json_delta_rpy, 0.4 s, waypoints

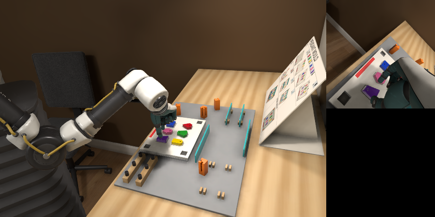R 494 -193 69, 0 0 -100, 62 79 0, 18, tips 15 24 124, 15 70 126, 6 44 74, -10 41 66, -22 39 60. Base. Camera 222 -856 559, 35 80 -49, 89 -45 -10

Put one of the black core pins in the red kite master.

{"arm": {"position": {"x": 0.3, "y": 0.8, "z": 17.2}, "rotation": {"roll": 0.0, "pitch": 0.1, "yaw": 0.0}, "thumb": {"thumb_x": -0.1, "thumb_y": 0.2, "thumb_z": 0.0}, "index": {"index_x": -0.1, "index_y": 0.0, "index_z": 0.0}, "middle": {"middle_x": -0.1, "middle_y": 0.2, "middle_z": -0.2}, "little": {"little_x": 0.1, "little_y": -0.1, "little_z": 0.0}}, "base": {"forward": -0.1, "left": 0.0, "turn_left": 0.0}}
